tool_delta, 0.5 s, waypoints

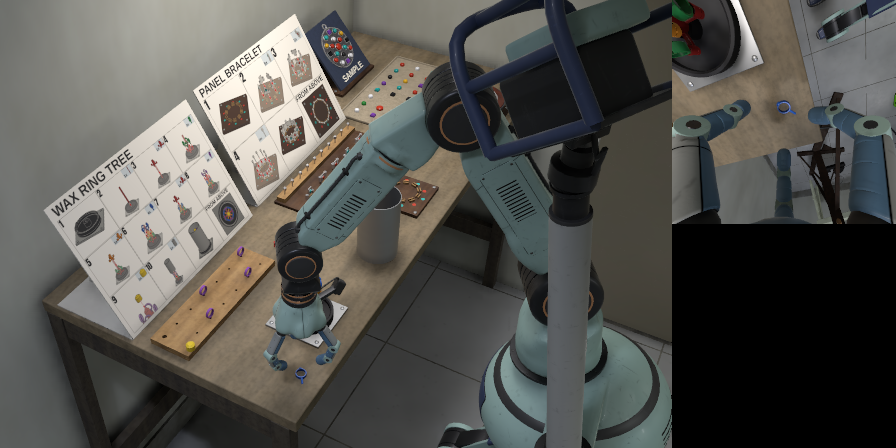R -55 1124 951, -1 100 1, 20 1 -98, 69, tips 0 -51 147, 33 19 141, -33 19 141. Base. Camera 1186, 1 65 76, 100 -1 0

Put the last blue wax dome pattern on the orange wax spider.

R500500500500500500468t500523486i488493491m512493491
